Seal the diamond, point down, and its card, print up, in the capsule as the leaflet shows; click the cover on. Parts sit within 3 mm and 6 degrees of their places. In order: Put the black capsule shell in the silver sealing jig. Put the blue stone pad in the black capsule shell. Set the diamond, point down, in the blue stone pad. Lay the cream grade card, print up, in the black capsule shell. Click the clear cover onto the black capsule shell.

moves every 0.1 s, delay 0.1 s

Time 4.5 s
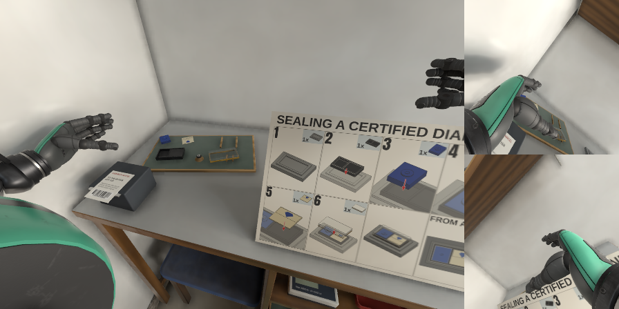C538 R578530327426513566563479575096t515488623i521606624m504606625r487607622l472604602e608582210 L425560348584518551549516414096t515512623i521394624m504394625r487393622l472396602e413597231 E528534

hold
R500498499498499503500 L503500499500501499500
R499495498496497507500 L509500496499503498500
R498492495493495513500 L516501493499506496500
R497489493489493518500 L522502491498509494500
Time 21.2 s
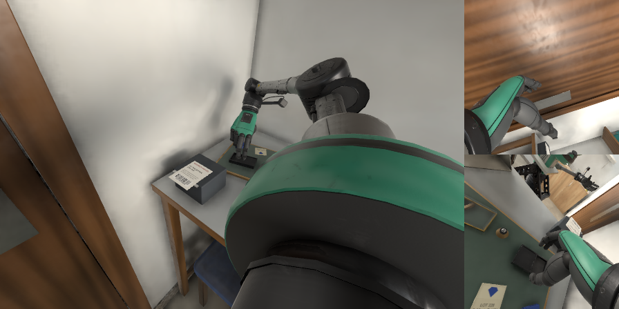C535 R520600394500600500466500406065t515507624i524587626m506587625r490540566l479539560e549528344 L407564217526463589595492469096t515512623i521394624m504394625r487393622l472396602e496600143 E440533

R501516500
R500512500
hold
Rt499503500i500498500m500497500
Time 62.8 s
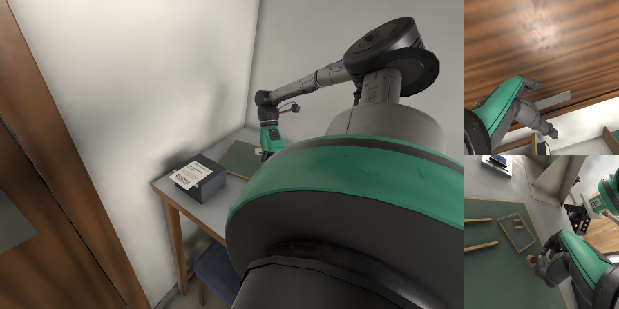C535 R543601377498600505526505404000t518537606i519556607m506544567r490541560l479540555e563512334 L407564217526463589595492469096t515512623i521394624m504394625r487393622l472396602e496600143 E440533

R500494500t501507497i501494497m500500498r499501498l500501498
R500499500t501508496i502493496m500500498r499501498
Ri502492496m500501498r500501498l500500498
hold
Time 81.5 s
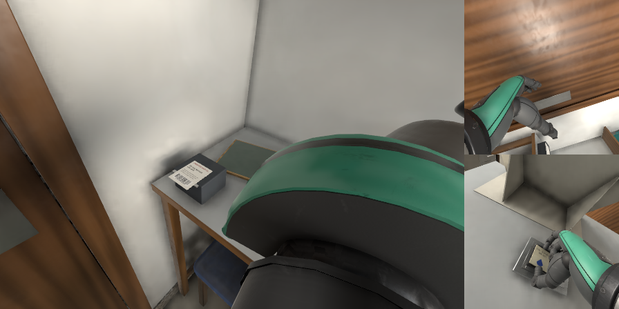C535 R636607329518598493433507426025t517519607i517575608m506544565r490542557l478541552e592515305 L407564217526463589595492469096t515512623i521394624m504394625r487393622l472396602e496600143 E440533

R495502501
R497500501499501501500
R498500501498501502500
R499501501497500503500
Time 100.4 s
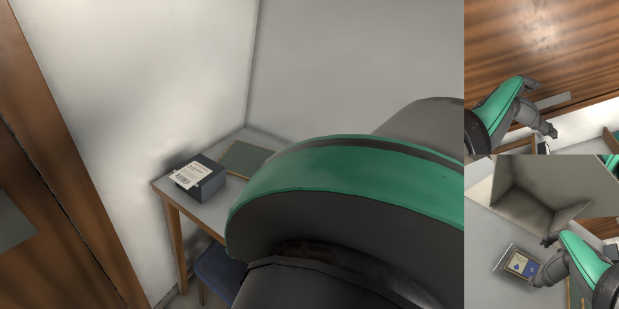C535 R626586330517598510434519427076t515501624i523592626m506593626r490541566l478539560e583494298 L407564217526463589595492469096t515512623i521394624m504394625r487393622l472396602e496600144 E440533

R488477493506500490500e431473540
R489478493505500490500e436486537
R491482494504500492500e448496530
R495488496503500495500e466501520
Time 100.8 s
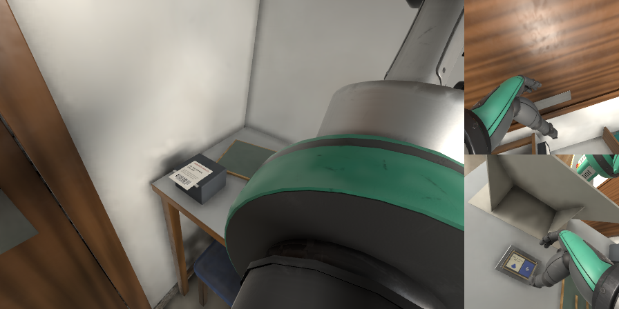C535 R622576327533593518438535430076t515501624i523592626m506593626r490541566l478539560e555482312 L407564217526463589595492469096t515512623i521394624m504394625r487393622l472396602e497600143 E440533

R499495498502500498500e485502509
hold
hold
hold
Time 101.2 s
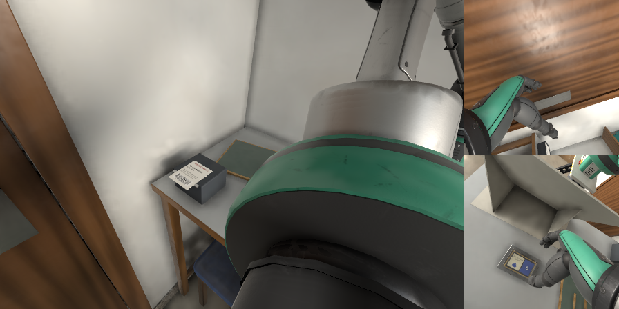C535 R621574326536591521440539431076t515501624i523592626m506593626r490541566l478539560e546482317 L407564217526463589595492469096t515512623i521394624m504394625r487393622l472396602e496600143 E440533

hold
hold
hold
hold
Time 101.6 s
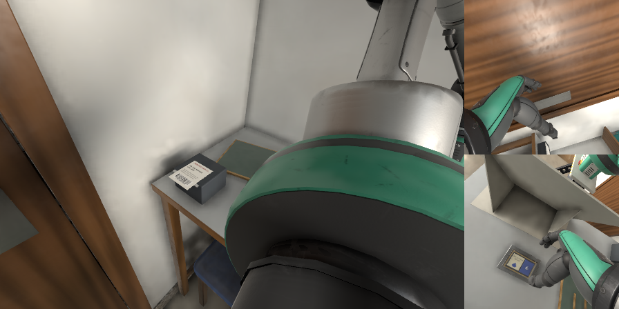C535 R621574327535591520440539430076t515501624i523592626m506593626r490541566l478539560e547482317 L407564217526463589595492469096t515512623i521394624m504394625r487393622l472396602e496600143 E440533

hold
hold
hold
hold
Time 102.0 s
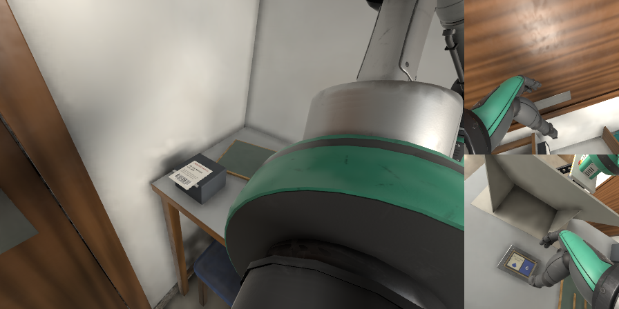C535 R621574327535591520440539430076t515501624i523592626m506593626r490541566l478539560e546482317 L407564217526463589595492469096t515512623i521394624m504394625r487393622l472396602e496600143 E440533

done
